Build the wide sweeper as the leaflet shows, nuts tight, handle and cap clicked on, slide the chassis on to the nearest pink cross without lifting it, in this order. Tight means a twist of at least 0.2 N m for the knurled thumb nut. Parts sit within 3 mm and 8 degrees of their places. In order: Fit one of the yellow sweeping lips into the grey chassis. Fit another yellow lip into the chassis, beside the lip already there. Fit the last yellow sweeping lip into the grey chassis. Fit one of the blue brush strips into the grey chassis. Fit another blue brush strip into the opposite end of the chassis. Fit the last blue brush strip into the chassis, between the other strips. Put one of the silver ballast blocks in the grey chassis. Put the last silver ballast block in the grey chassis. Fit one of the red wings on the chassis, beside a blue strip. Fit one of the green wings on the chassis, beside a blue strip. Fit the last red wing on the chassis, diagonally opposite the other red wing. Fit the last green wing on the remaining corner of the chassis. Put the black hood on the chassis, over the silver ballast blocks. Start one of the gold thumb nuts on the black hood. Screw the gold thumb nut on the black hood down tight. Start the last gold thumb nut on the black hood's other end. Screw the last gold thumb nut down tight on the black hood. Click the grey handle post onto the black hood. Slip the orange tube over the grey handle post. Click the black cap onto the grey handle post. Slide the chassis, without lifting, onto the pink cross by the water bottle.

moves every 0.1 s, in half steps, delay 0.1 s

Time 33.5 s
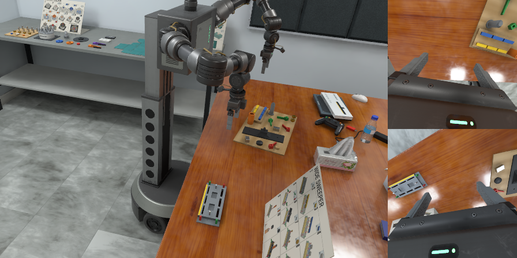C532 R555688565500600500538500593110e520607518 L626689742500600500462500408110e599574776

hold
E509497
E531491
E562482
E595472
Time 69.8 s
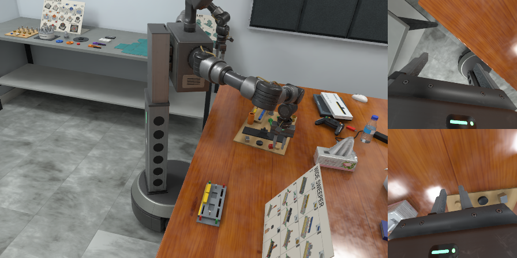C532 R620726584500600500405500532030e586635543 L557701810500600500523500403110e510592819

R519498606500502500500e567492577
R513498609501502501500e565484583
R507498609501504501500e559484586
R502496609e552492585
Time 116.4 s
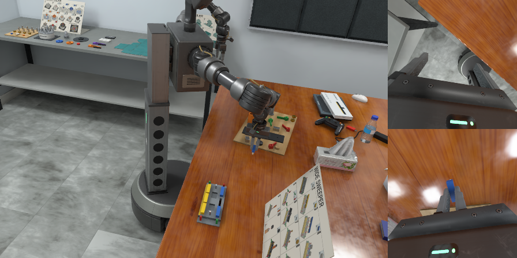C532 R588731576500600500404500530013e566637528 L557701810500600500523500403110e510592819

R449500408499498501500
R449502408500496500500
R448500410e380502475
R446500408e393480485 Le500498500
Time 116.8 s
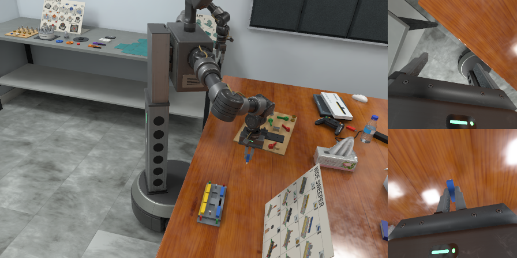C532 R575732553500600501404500527013e532641517 L557701810500600500523500403110e510592819

R448498407497498500500e405470490
R449494405497496500500
R448494407
R446496408500498500500
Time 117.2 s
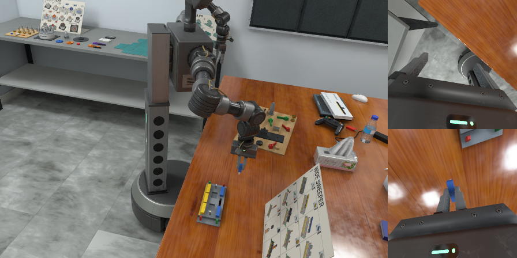C532 R565731535500600500403500526013e516637516 L557701810500600500523500403110e510592819

R448496407500496500500
R449498408e439496509
R448498407499498499500
R446498408499498499500
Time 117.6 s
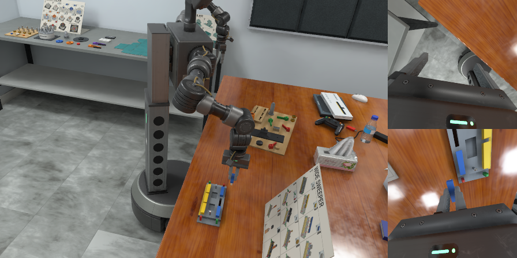C532 R554730515500600500403500524013e501634518 L557701810500600500523500403110e510592819

R448500410499496501500
R454508421
R464516436
R478526460
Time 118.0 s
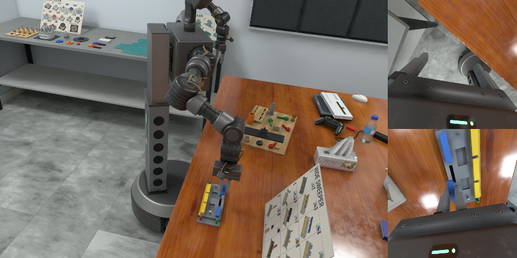C532 R543731497500600500402499522013e496632520 L557701810500600500523500403110e510592819

R491530483499498499500e501516499
R498520496e500514500
Re497508500
Le500504503
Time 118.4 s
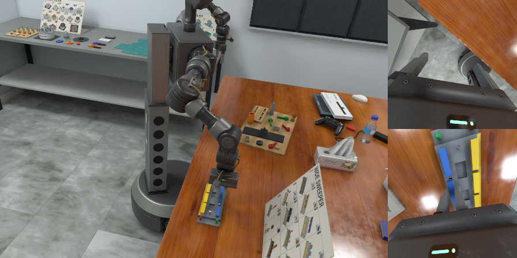C532 R541736493500600500402500521013e496635519 L557701809500600500523500403110e510592819

hold
R500500500
hold
hold
R501506501
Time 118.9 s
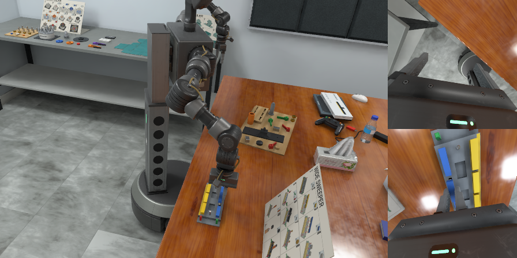C532 R541736493500600500402500521013e496635519 L557701810500600500523500403110e510593819

R501514501
R501516499
R500516500
R500518500
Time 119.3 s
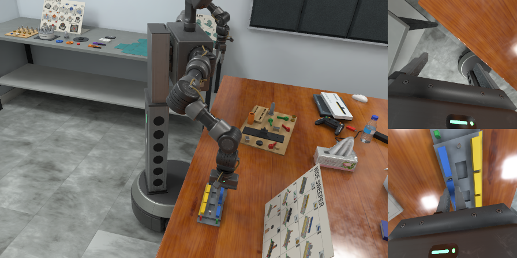C532 R542739493500600500402500521013e497637519 L557701810500600500523500403110e510593819

R500520500
R500512500
hold
hold
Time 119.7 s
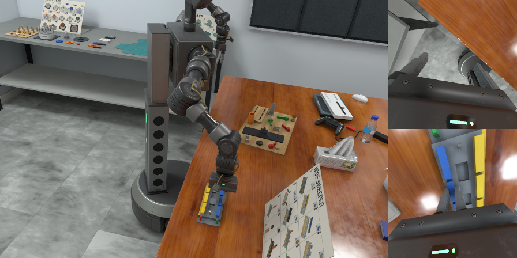C532 R542742493500600500402500521013e498638519 L557701810500600500523500403110e510593819

hold
hold
R500502500500500500511
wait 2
R500500500
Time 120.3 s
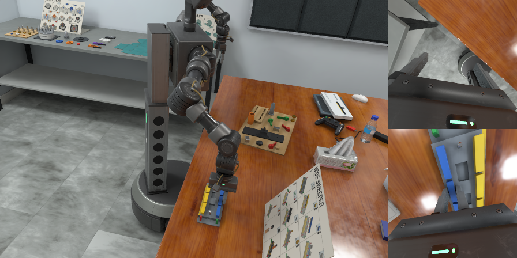C532 R542742493500600500402500521024e498638519 L557701810500600500523500403110e510593819

R500496500
R501484501
R503470506500500500503
R515462525
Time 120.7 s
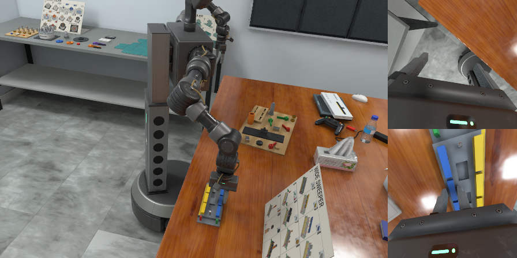C532 R542739494500600500402500521027e497636519 L557701810500600500523500403110e510593819

R527462547500502500505
R542472569
R552482585501502501504
R557488592e532508492
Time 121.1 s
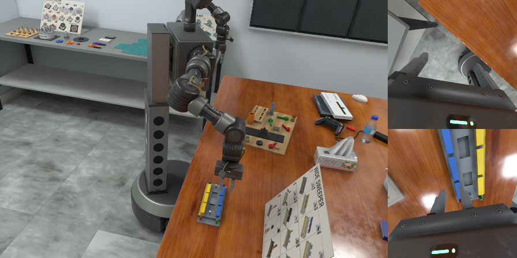C532 R550732508500600500403500522036e498634519 L557701810500600500523500403110e510593819

R554490592500502500504e537510493
R556488592
R555490590500502500505e566492491
R554492592
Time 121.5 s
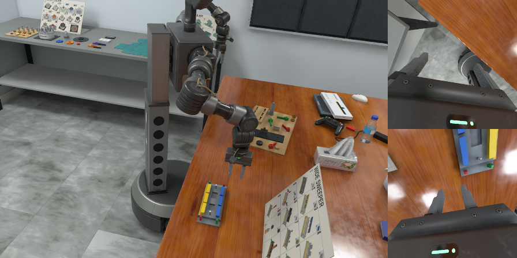C532 R562730527500600499403501524045e509635517 L557701810500600500523500403110e510593819

R555494593503500500504
R557492592503502500500
R557492592501502501503
R555494593
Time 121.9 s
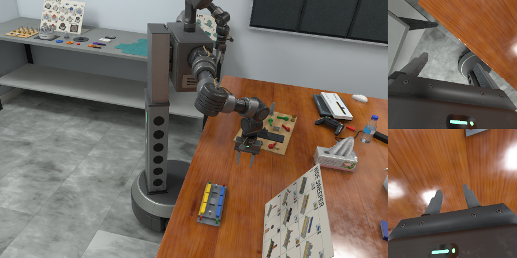C532 R574728547500600500403500525052e528636517 L557701809500600500523500403110e510593819

R554496592500502500500
R554496592
R555496590
R557498592501502501500
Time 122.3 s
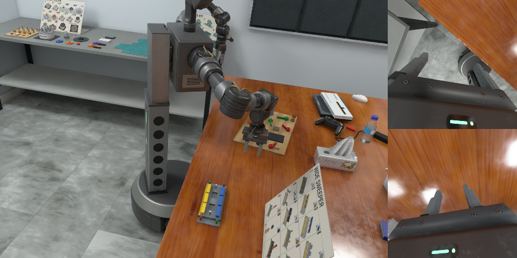C532 R586727567500600499403500526052e552640522 L557701810500600500523500403110e510593819

R555498593e613508552
R555500593e611496560
R555500593501502499500e607482568
R555500593e604474576
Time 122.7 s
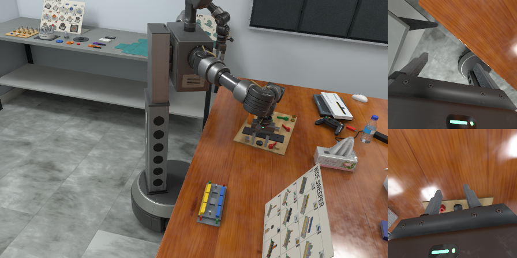C532 R597727585500600500404500527052e570641531 L557701810500600500523500403110e510592819

R555500590e596466585 Le501498499
R554502589500502500500e586472589
R555502590e575492587
R554502592e565500589
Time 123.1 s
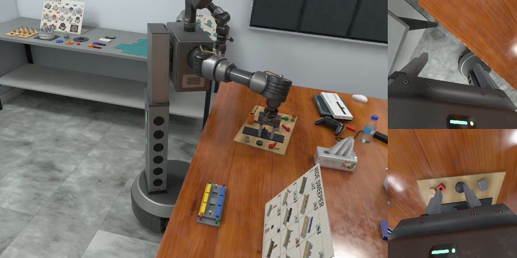C532 R609728604500600500404500528052e591635549 L557701810500600500523500403110e510592819

R554504592500502500500
R557502592
R555504590
R554506592501502499500
